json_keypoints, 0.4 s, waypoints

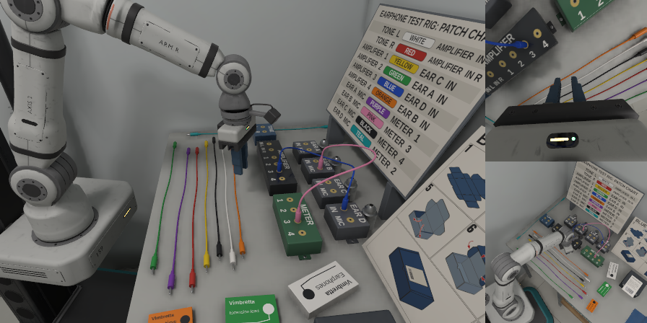R 537 77 881, 5 -2 -100, -25 -97 0, 20. Camera 640 -533 1281, -14 84 -53, 99 15 -1
{"arm": {"points": [530.9, 78.5, 1000.9, 542.1, 96.2, 881.1, 532.1, 57.2, 881.1]}}

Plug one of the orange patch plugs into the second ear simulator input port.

{"arm": {"points": [534.2, 122.9, 995.2, 521.1, 156.7, 879.1, 498.8, 123.3, 878.8]}}
